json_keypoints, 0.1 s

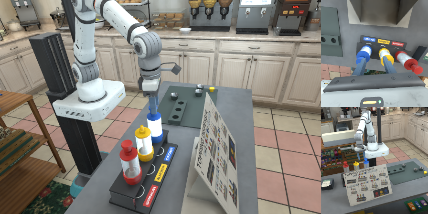R 552 -246 295, 2 2 -100, 23 -97 -1, 50. Base. Camera 799 -819 690, -31 78 -54, 94 33 -6
{"arm": {"points": [549.2, -248.4, 415.0, 544.2, -212.2, 295.5, 560.0, -280.4, 294.7]}, "base": [0.0, 0.0, 0.000]}

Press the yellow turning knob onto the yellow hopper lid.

{"arm": {"points": [559.3, -197.1, 399.8, 554.1, -160.3, 280.4, 571.7, -228.0, 279.3]}, "base": [0.1, 0.0, 0.000]}
